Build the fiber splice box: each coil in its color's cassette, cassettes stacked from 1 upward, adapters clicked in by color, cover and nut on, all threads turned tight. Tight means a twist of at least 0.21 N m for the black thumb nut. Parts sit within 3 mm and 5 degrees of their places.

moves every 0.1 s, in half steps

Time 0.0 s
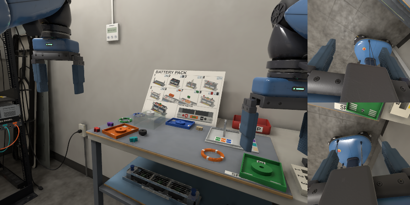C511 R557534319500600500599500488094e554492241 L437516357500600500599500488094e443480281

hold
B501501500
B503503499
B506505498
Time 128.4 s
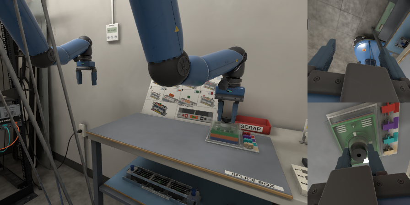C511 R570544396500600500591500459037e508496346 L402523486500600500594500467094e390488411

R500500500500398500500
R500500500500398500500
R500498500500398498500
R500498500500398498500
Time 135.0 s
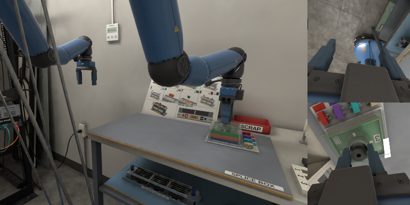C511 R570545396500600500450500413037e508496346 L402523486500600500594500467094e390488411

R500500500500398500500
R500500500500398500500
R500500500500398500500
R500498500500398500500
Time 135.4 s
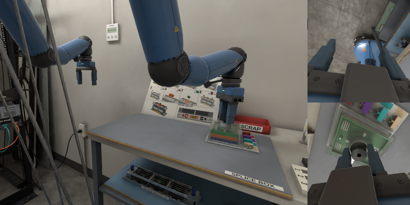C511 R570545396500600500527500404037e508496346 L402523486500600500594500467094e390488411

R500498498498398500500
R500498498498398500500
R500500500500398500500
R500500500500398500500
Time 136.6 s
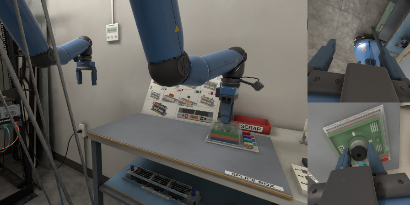C511 R570544396500600500549500587037e508496347 L402523486500600500594500467094e390488411

R500500500500398500500
R500500498500406500500
R500498498500442500500
R500498500500480500500
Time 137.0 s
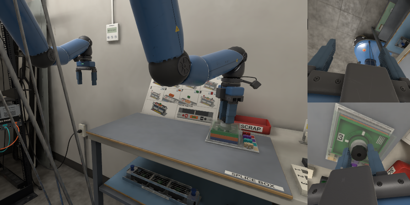C511 R570544396500600500488500599037e508496347 L402523486500600500594500467094e390488411

R500500500
R500500500500500500482
hold
hold
hold
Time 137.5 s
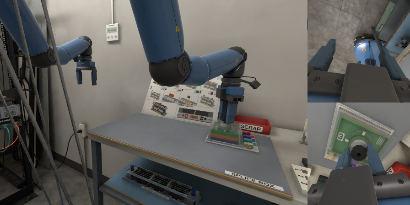C511 R570544396500600500486500599030e509496347 L402523486500600500594500467094e390488411

hold
hold
R498500500500508498500
R498500500500544498500
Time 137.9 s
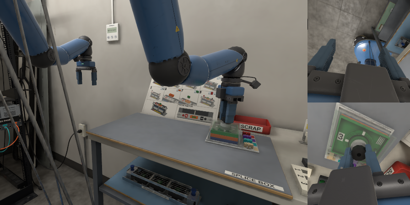C511 R570544396500600500487500599029e508496347 L402523486500600500594500467094e390488411

R500502500500582500500
R500502500500600500500
R500504500500602500500
R500504500500602500500
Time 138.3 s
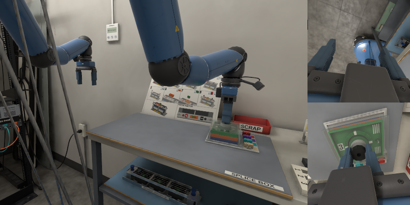C511 R570544396500600500555500583029e509496347 L402523486500600500594500467094e390488411

R500504500500602500500
R500506500500602500500
R500506500500602500500
R500506500500602500500
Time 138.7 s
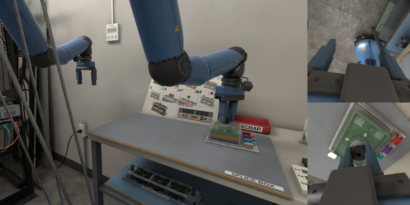C511 R570544396500600500598500520029e508496347 L402523486500600500594500467094e390488411

R500506500500602500500
R500506500500602500500
R500506500500602500500
R500506500500602500500
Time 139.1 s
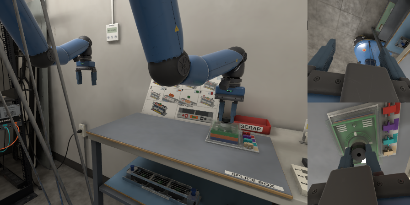C511 R570544396500600500584500445029e508496347 L402523486500600500594500467094e390488411

R500506500500602500500
R500506500500602500500
R500506500500604500500
R500506500500602500500
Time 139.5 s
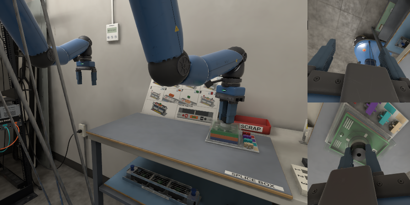C511 R570545396500600500520500402029e508496347 L402523486500600500594500467094e390488411

R500506500500602500500
R500506500500602500500
R500506500500602500500
R500506500500602500500
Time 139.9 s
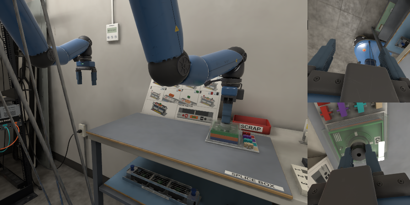C511 R570545396500600500445500416029e508496347 L402523486500600500594500467094e390488411

R500506500500602500500
R500506500500602500500
R500506500500602500500
R500506500500602500500
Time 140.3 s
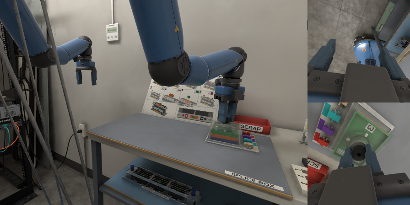C511 R570545396500600500402500480029e508496347 L402523486500600500594500467094e390488411

R500506500500602500500
R500506500500604500500
R500506500500596500500
R500506500500558500500
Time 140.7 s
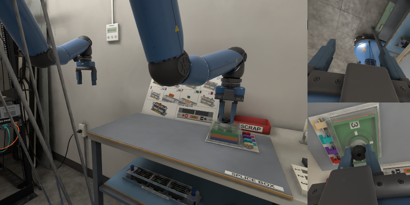C511 R570545396500600500415500553029e509496347 L402523486500600500594500467094e390488411

R498506500500520500500
hold
hold
R500506500500498500510
R500506500500498500508
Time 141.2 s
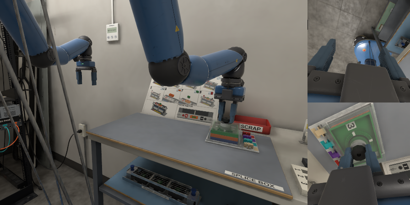C511 R570545396500600500421500561029e509496347 L402523486500600500594500467094e390488411

hold
hold
hold
hold
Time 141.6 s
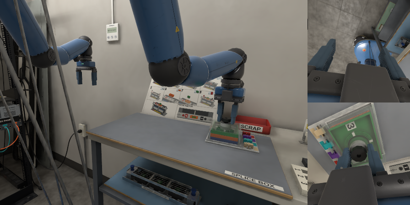C511 R570546397500600500420500560037e508496347 L402523486500600500594500467094e390488411

R498498498500492500500
R498498498500456500500
R500498500500418500500
R500500500500402500500
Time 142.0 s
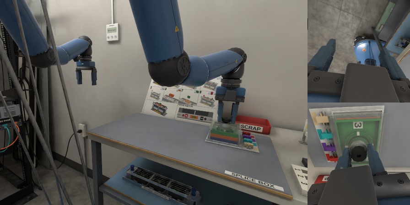C511 R570545396500600500402500522037e508496347 L402523486500600500594500467094e390488411

R500500500500400500500
R500498500500398500500
R500498500500398500500
R500498500500398500500
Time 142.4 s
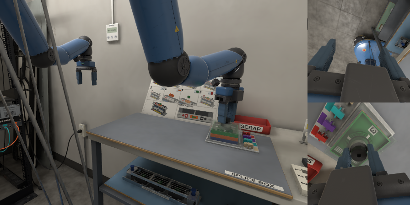C511 R570545396500600500415500447037e508496347 L402523486500600500594500467094e390488411

R500498500500398500500
R500500500500398500500
R500500498500398502500
R500498498500398502500
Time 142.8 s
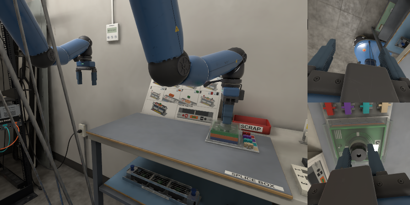C511 R570545396500600500478500403037e508496347 L402523486500600500594500467094e390488411

R500498500500398500500
R498500500500398500500
R498500500500398500500
R500498500500398500500
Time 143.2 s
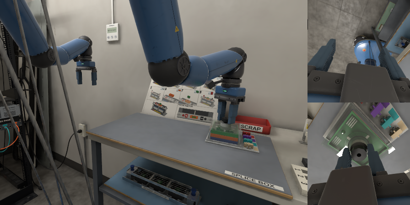C511 R570545396500600500553500415037e508496347 L402523486500600500594500467094e390488411

R500498500500398500500
R500498500500398500500
R500500500500398500500
R500500500500398500500
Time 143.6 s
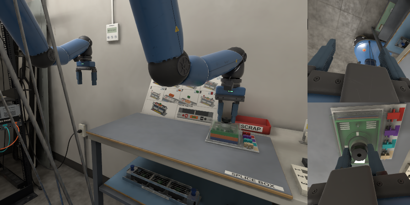C511 R570545396500600500597500478037e508496347 L402523486500600500594500467094e390488411

R500498498500406500500
R500498498500442500500
R500500500500480500500
hold
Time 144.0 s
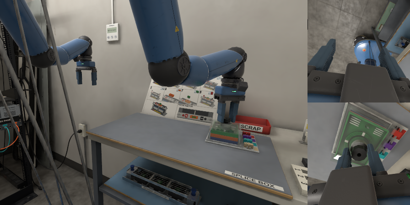C511 R570545396500600500599500514037e508496347 L402523486500600500594500467094e390488411

R500498500500500500482
hold
hold
hold
hold
